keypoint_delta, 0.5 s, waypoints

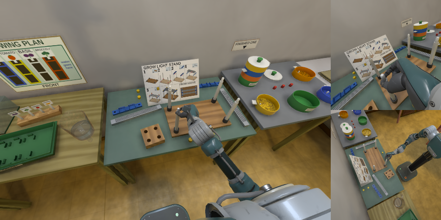R 67 561 428, -61 63 49, 61 -3 79, 1, tips 16 37 124, 16 60 125, 7 45 63, -10 43 56, -22 41 51. Base. Head -15 52. Camera 797, 0 79 61, 100 0 0

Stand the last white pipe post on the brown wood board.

R501522500503502502498503495t500511496i502490497m500500500r500499500l500500500 E500499
